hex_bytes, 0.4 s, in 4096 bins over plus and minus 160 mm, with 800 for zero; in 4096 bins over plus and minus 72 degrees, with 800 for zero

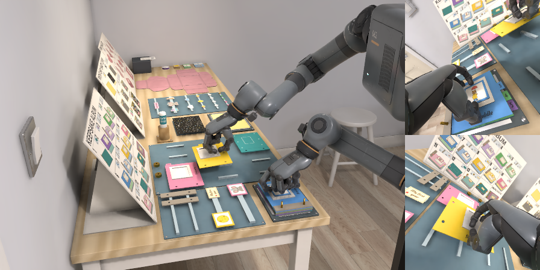R 27 595 1149, -3 100 -1, -100 -3 0, 0, tips 17 36 108, 25 54 110, 6 45 64, -14 43 56. L 201 630 959, -3 100 7, 94 0 34, 26, tips 17 -17 108, 26 -74 110, 6 -45 63, -14 -42 57. Base. Camera 649, -1 42 91, 100 3 0

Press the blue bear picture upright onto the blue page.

800800800800800800FFF800800800800800800800800800800800800800800800800800800ABC7FF82480C8027D3800800800800800800800800800800
